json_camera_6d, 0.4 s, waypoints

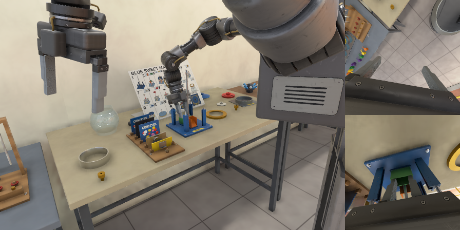R 60 1 1166, 29 95 7, 83 -29 47, 31. L -182 -34 422, -15 91 38, 88 30 -37, 110. Base. Camera 497, -7 -92 -37
{"right": {"position": [0.060, 0.001, 1.166], "rotation": [-0.472, 0.075, 0.879, 0.833, -0.291, 0.472], "gripper": 0.031}, "left": {"position": [-0.182, -0.034, 0.422], "rotation": [0.450, -0.282, 0.848, 0.881, 0.297, -0.369], "gripper": 0.110}, "base": [0.000, 0.000, 0.000]}

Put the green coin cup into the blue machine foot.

{"right": {"position": [0.057, 0.005, 1.168], "rotation": [-0.483, 0.055, 0.874, 0.833, -0.280, 0.478], "gripper": 0.034}, "left": {"position": [-0.183, -0.034, 0.422], "rotation": [0.450, -0.282, 0.848, 0.881, 0.296, -0.369], "gripper": 0.110}, "base": [0.000, 0.000, 0.000]}
